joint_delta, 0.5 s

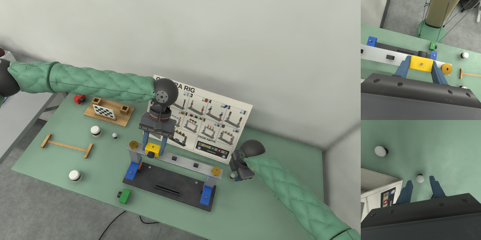R joints 93 68 -118 104 -96 66 -82, 696 -503 53, 1 0 -100, -88 -48 -1, 44. L joints 82 13 -86 95 114 -96 -96, 602 -174 248, -52 0 -85, 0 100 0, 49. Torso joints 728. Base. Camera 270 -313 978, 55 10 -83, 28 -96 8

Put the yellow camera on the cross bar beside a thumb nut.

L499500500500499500499489 B500501502
